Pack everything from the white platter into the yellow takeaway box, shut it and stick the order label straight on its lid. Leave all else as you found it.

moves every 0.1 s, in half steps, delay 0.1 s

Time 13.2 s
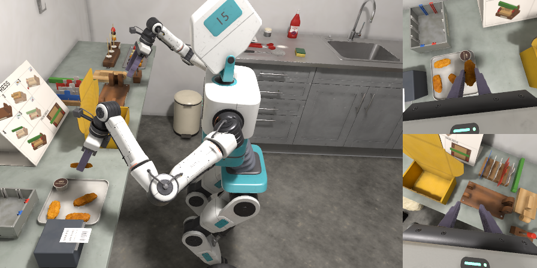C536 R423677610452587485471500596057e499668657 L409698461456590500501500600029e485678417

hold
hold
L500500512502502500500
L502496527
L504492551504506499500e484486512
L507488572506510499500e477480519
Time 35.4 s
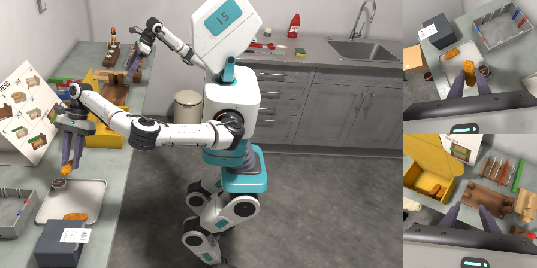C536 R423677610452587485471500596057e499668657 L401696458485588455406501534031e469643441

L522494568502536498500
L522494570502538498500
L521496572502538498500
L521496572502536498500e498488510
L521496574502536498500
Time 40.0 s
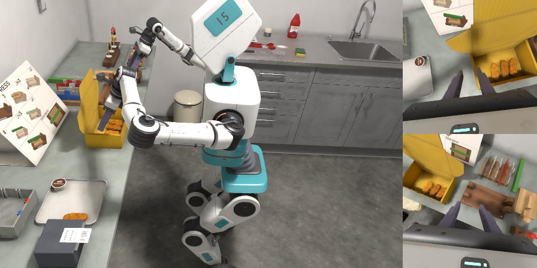C536 R423677610452587485471500596057e499668657 L414693513457590503506499600042e469642441

L496502396500496500500
L498502396500494500500
L500502395498494500500
L502500395498494500500
L504500395500494500500e557510442
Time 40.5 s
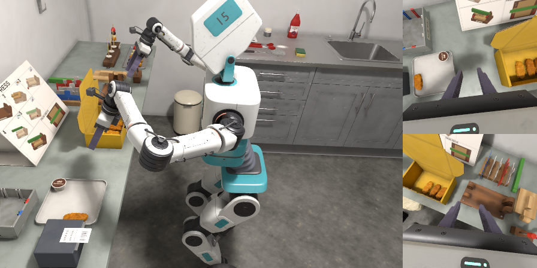C536 R423677610452587485471500596057e499668657 L413693484457590501502499600045e481646421

L506500396500494500500e559512446
L506500396498494502500e560510453
L506502396498494502500
L508500396500494500500
L508500396500494500500
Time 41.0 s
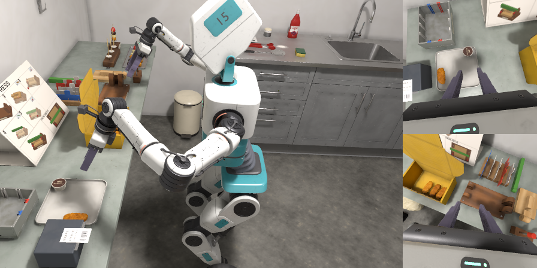C536 R423677610452587485471500596057e499668657 L414693455456590499496500600045e498650406

L506506396498494500500
L505522404498494500500
L505542416
L505558440500498502500
L503562464
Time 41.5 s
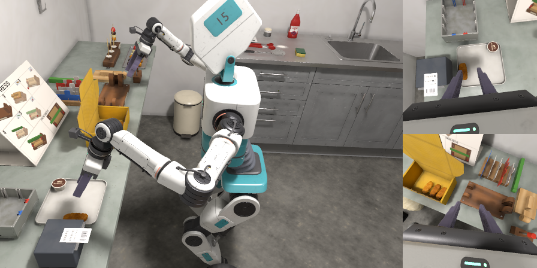C536 R423677610452587485471500596057e499668657 L416698429456590497492500600045e511655399

L500550484
L499532492
L501514496
hold
hold
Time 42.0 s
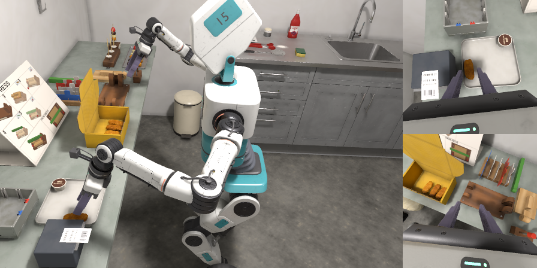C536 R423677610452587485471500596057e499668657 L416709423455589496491500600045e516658398

hold
L496504499
L492512499
L486524498500498500500
L482532497
L482536497
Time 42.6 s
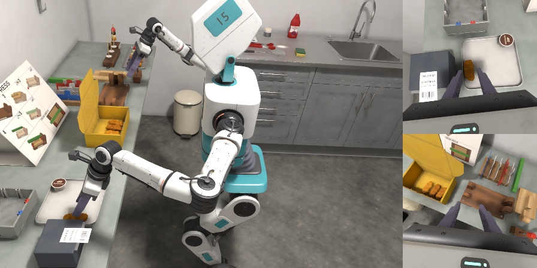C536 R423677610452587485471500596057e499668657 L415712423455589496491500600045e515659398

L486534498
L492526499
L494516501
L495508505
L498504512e493492505
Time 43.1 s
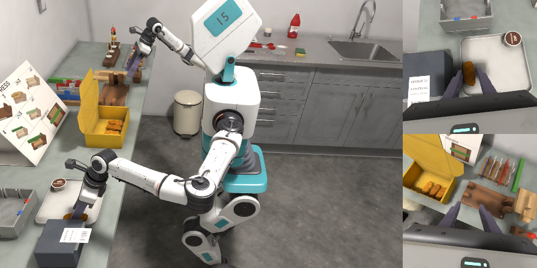C536 R423677610452587485471500596057e499668657 L412719423455589496490500600045e512660399

L500504514
L498506514
L499514508
L502516502
L502510500
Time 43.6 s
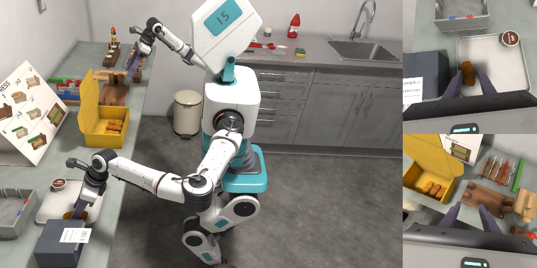C536 R423677610452587485471500596057e499668657 L411721425455589496490500600045e511659399

L500504500
hold
L500502500500500500486
hold
hold
hold
